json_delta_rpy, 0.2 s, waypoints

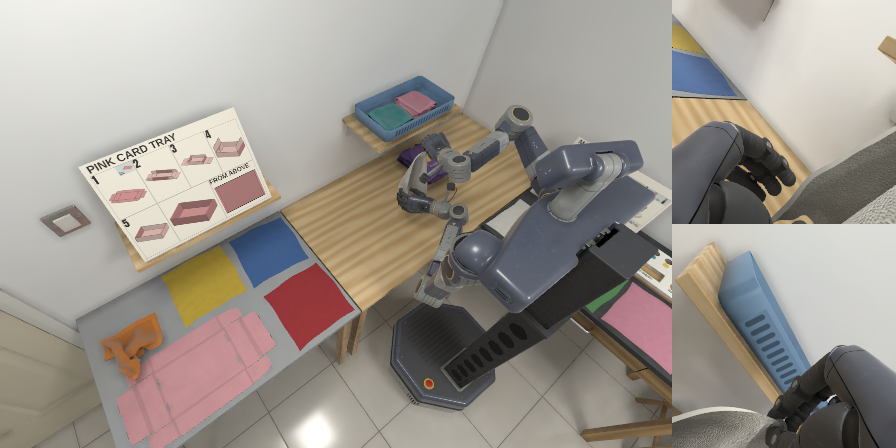R 514 -76 374, 43 -47 -77, 88 0 48, 0, tips 16 40 123, 20 55 127, 4 52 124, -12 48 122, -28 50 109. L 510 -15 191, 88 -31 -37, -35 -94 -5, 30, tips 15 -25 124, 21 -70 125, 4 -70 125, -13 -70 122, -28 -73 109. Base. Camera -67 754 1225, 47 -34 -81, -56 -83 2

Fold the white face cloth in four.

{"right": {"position": {"x": -0.2, "y": 0.4, "z": 0.2}, "thumb": {"thumb_x": 0.8, "thumb_y": 13.2, "thumb_z": -5.2}, "index": {"index_x": -0.3, "index_y": -11.3, "index_z": -5.0}, "middle": {"middle_x": -0.7, "middle_y": -1.7, "middle_z": -0.1}, "ring": {"ring_x": 0.0, "ring_y": -0.1, "ring_z": 0.0}, "little": {"little_x": 0.1, "little_y": 0.0, "little_z": 0.0}}, "left": {"position": {"x": 2.4, "y": -0.6, "z": -0.7}, "rotation": {"roll": 0.0, "pitch": 0.1, "yaw": 0.2}, "grip": 0.32, "thumb": {"thumb_x": -0.3, "thumb_y": 2.2, "thumb_z": 0.0}, "index": {"index_x": 0.0, "index_y": -0.5, "index_z": -0.1}, "middle": {"middle_x": 1.0, "middle_y": 0.1, "middle_z": 0.0}, "ring": {"ring_x": 0.1, "ring_y": -0.3, "ring_z": -0.1}, "little": {"little_x": 0.1, "little_y": 0.0, "little_z": 0.0}}, "base": {"forward": 0.7, "left": -0.1, "turn_left": 0.0}}
